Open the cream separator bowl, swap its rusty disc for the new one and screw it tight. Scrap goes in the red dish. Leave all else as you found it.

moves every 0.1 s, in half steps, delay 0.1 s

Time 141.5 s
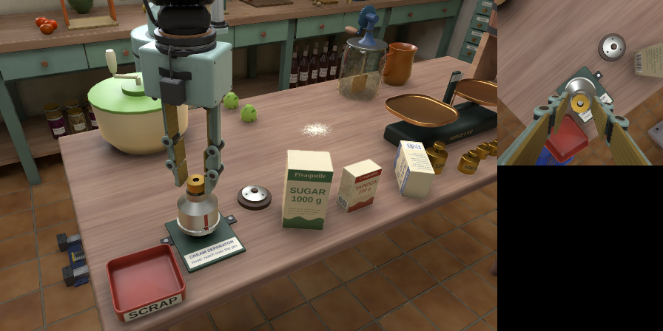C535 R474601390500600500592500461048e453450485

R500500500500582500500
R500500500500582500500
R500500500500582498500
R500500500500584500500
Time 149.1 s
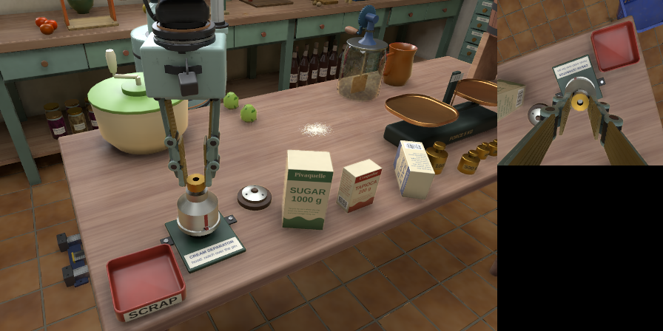C535 R474599390500600501400500497034e452449486

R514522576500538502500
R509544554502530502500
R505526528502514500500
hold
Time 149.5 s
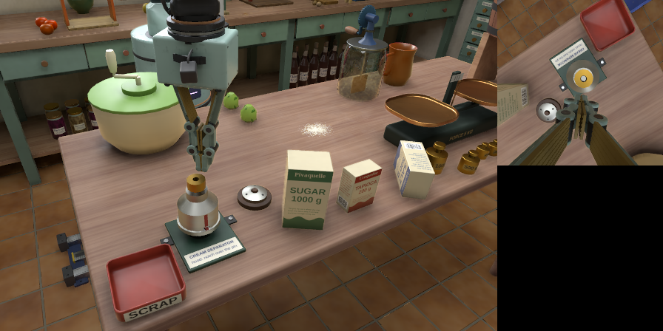C535 R477601402500600499402500522000e454442492

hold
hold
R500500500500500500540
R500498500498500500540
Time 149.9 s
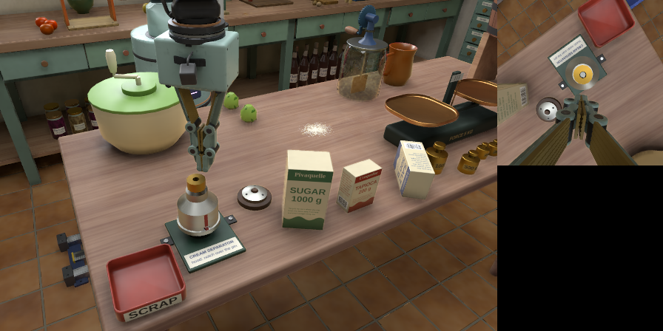C535 R477601403500600500403500523000e454442493

R500498500498500500540
R500500500500500500540
R500502500502500500540
R500502500500500500534
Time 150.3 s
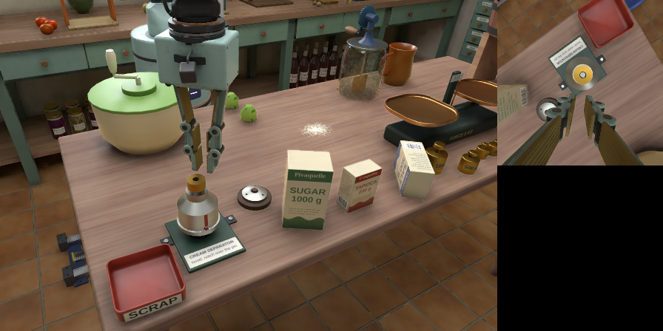C535 R477601403500600499403500523026e454442493

hold
R500498500500500500500
R500500496500504500500
R498500486500510500500
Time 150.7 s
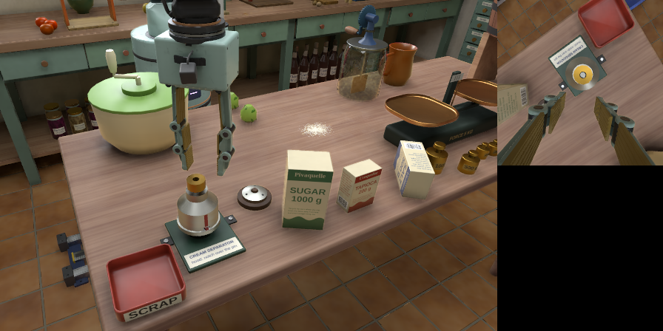C535 R477601403500600499403500523060e454442493

R495500476500520500500
R493502464500534500500
R491502458500552500500
R491502458500568500500
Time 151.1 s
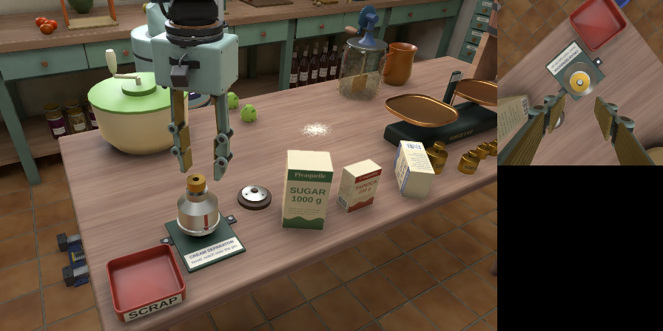C535 R476601399500600499407500537060e454444490

R491502464500580500500
R493502474498584500500
R496502482498582500500
R500500490498582500500
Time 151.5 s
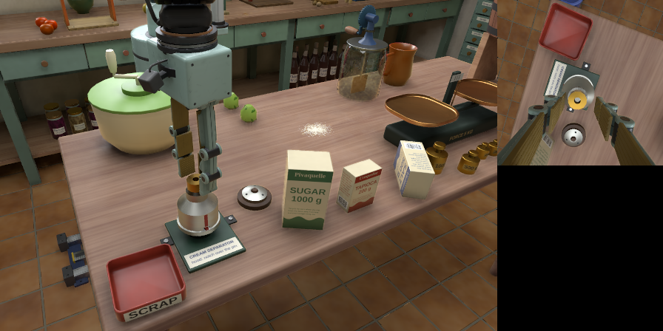C535 R474601391500600500441500580060e453450486

R500498494498582500500
R500500498498582500500
R500500500500582500500
R500500502500582500500
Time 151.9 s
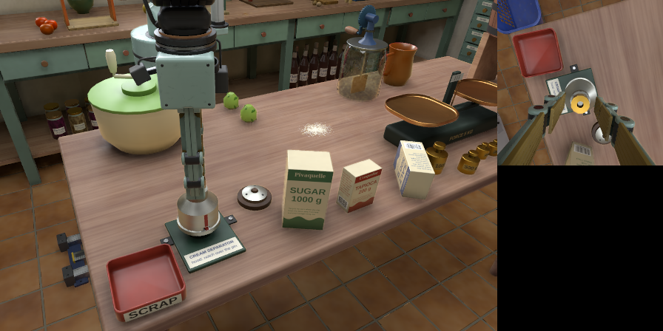C535 R474601389500600500497500600060e453450485

R500500500500574502460
R500498500500546500460
R500500500500516500460
hold
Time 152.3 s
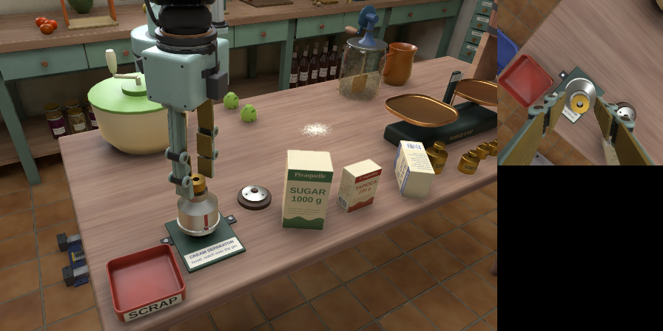C535 R474601390499600500545500589059e453450485

R500500500500498500460
R500500500500500500465
hold
hold
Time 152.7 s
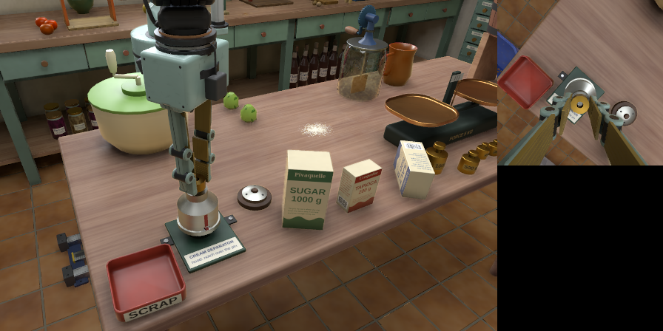C535 R474601390499600500546500589034e453450485

hold
hold
R502494500
R502488500
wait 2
R500488500500466500500
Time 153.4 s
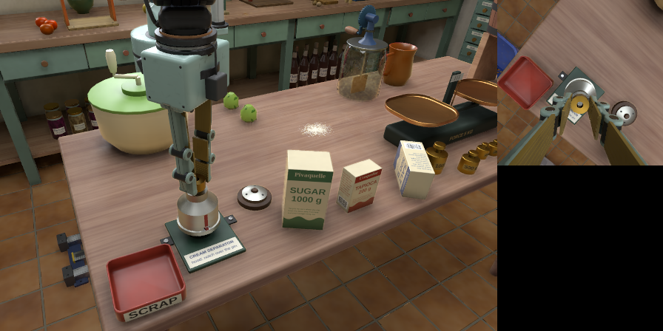C535 R474601390499600500546500589034e453450485

R500488500500432500500
R500488500500416500500
R502490500500412500500
R502492500500412500500
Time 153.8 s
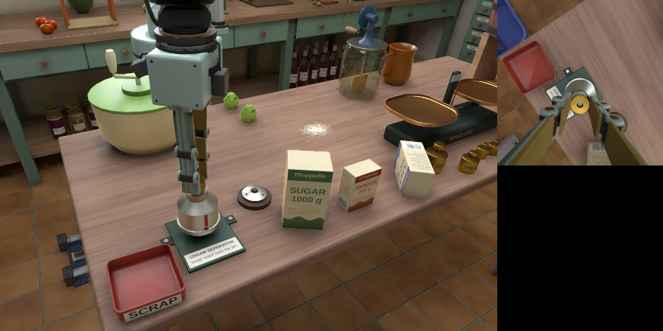C535 R474601390499600500510500599035e453450485

R500498500500414500500
R500502500500416498500
R500500500500418498500
R500500500500418500500
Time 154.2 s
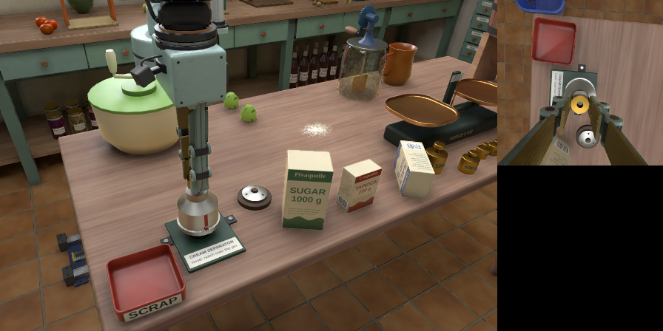C535 R474600389499600499450500586034e453449486

R502500502500416500500
R502500502500416500500
R500500502500418500500
R500502502500418500500
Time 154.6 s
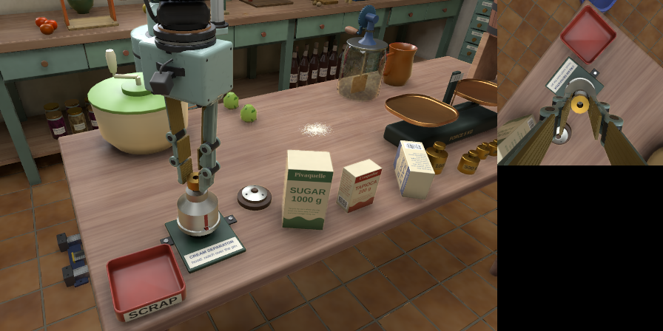C535 R474600389500600499409500542034e452449486

R500500502500428500500
R500500502502458500500
R500500502502486500500
hold
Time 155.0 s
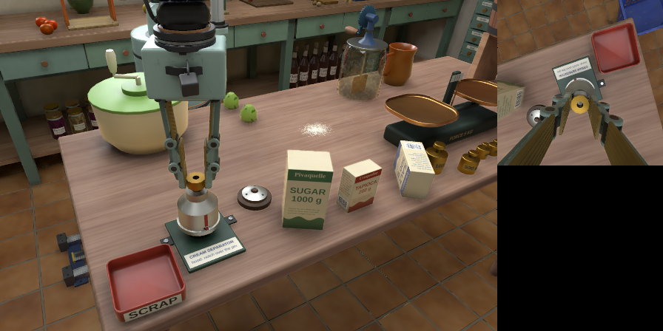C535 R474600389500600499400500494034e452449486

hold
R500480502500506500500
R502466506502512500500
R507476532500522500500
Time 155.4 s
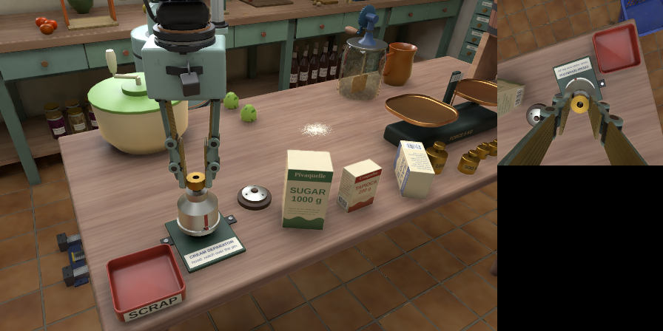C535 R474599390500600499400500495034e452448486

R511504558500532500500
R514534570500538500500
R512550570502538500500
R512564566504538500500
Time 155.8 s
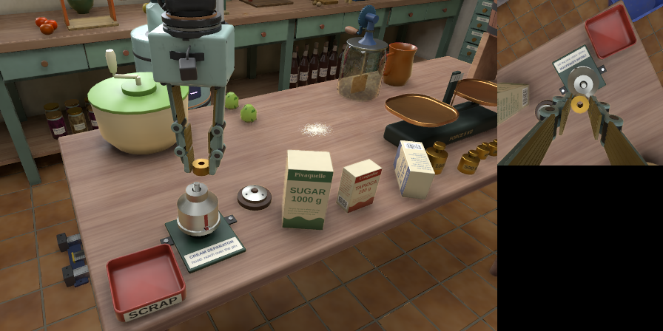C535 R476598398500600498401501512034e453442492

R512564564502538500500
R511566562502538500500
R509568558502538500500
R509568552502536500500
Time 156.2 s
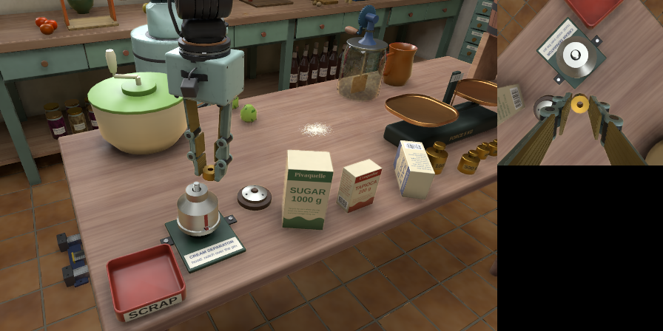C535 R479611411500600498408501540034e457443493

R509564546502532500500
R507554536502526500500
R503544524502518500500
R500532512
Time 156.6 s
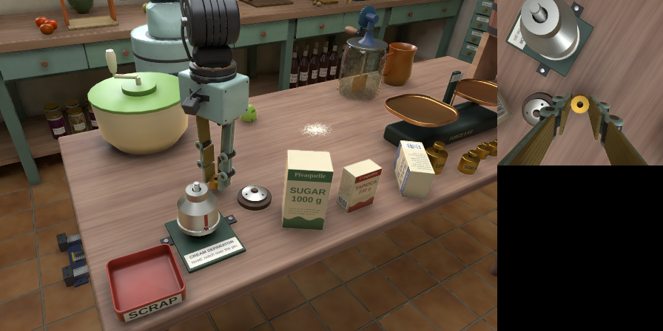C535 R481626423500600499422500563034e461446490

R500524504500502500500
R500512500
hold
hold
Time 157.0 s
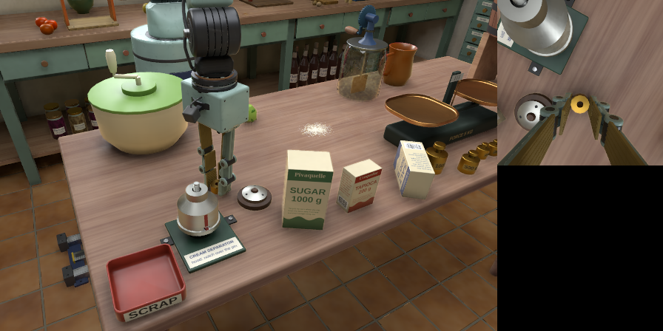C535 R481630424499600499425500566034e461449489

R500506500500500500517
R500502500
R500500502
hold
hold
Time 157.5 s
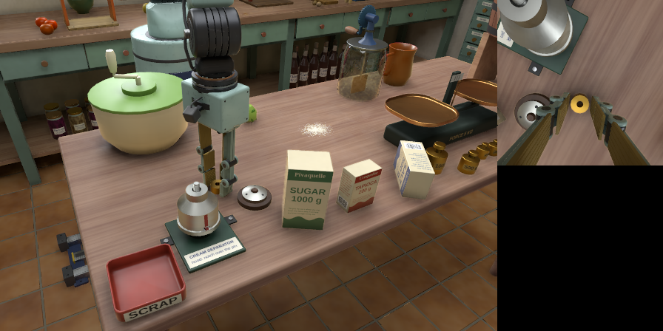C535 R481631424499600499425500566043e461449489

hold
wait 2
R500484498
R500464498500504500508
R498440498500526500500
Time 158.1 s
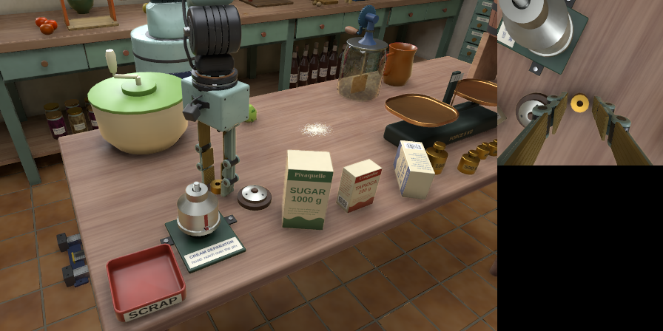C535 R481630424499600499425500566051e461448489

R498428494500550500500
R496422482502564500500
R495424468502568500500
R493432456502568500500
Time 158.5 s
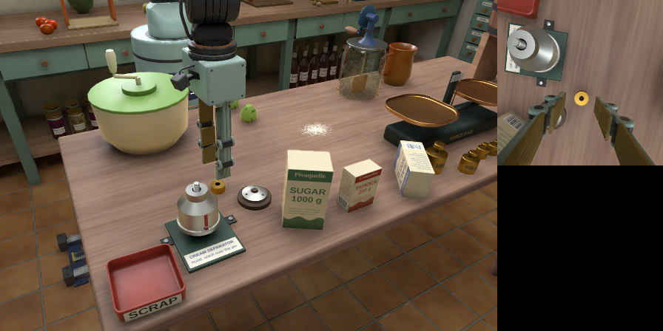C535 R480613422500600499454501589059e459440496

R491438448500568500500
R489444438500568500500
R488450432500570500500
R488460426500570500500
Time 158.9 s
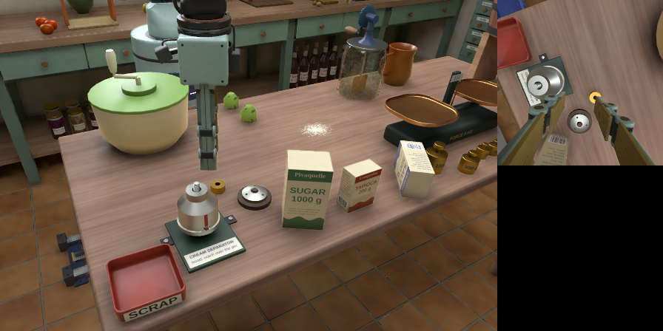C535 R478600410499600500502500600059e455438497

R486470422500568500500
R486486418500568500500
R486506422498566500500
R491536446498552502500
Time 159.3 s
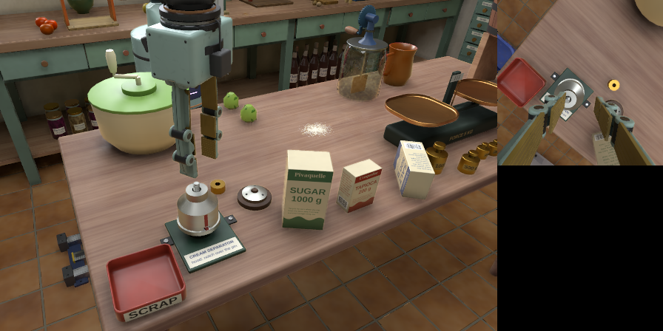C535 R475594394500600501550499586059e453444491

R495560476496534500500
R502562494496516500500
R502544500496506500460
R502524498498500500460
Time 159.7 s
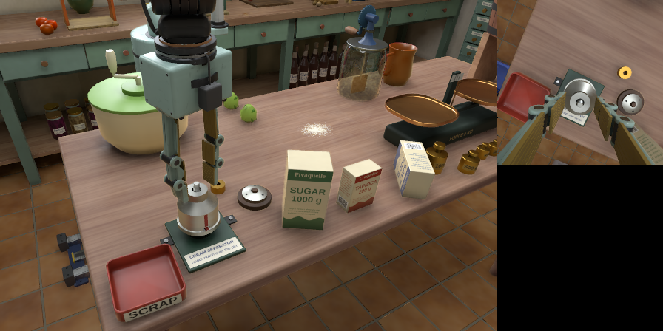C535 R474605390499600501568499573059e453452483

R500510500498498500460
hold
R500498500498500500460
R500500500500500500490
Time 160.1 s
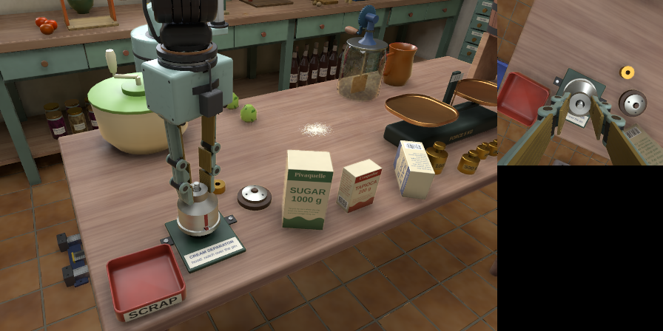C535 R474607390499600500568500573039e453453483

R500500500500500500490
R500500500500500500490
hold
hold
hold
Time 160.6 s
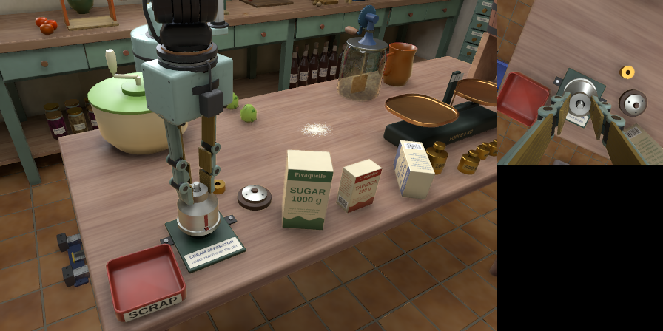C535 R474607390499600500568500573039e453453483

hold
hold
R500484500
R500464500
R500442500
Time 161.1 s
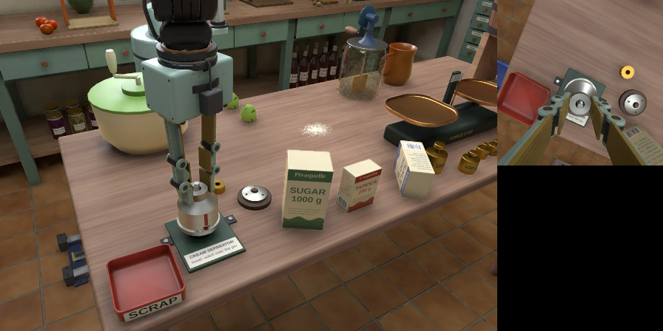C535 R474605389499600500568500573039e453453483

R500432500
R500428500
R500426500
R500426500
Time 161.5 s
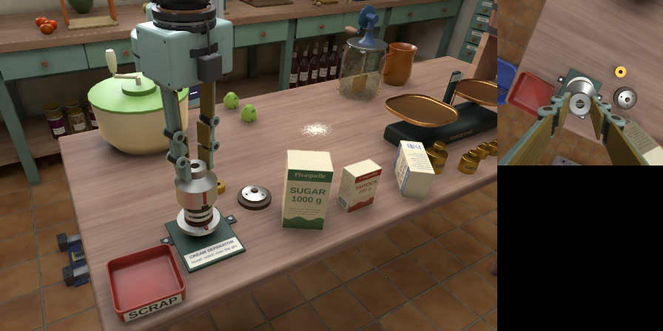C535 R474591390499600500568500573039e452447488

R494428506
R473454531
R451490557
R442526569
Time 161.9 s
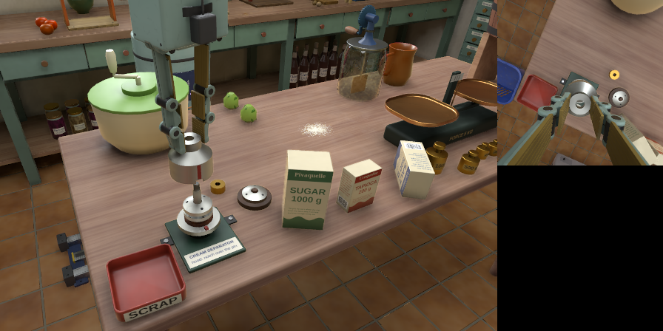C535 R471580393499600500568501573039e450440494

R444546567
R449566559
R455576553
R465580541
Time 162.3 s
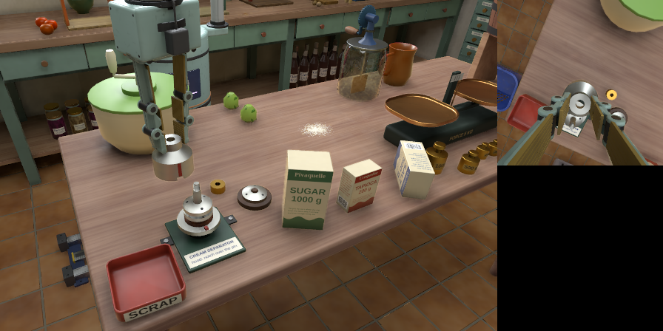C535 R460591407500600499568501573039e444433499

R473578531
R484570518
R492562510
R498552504
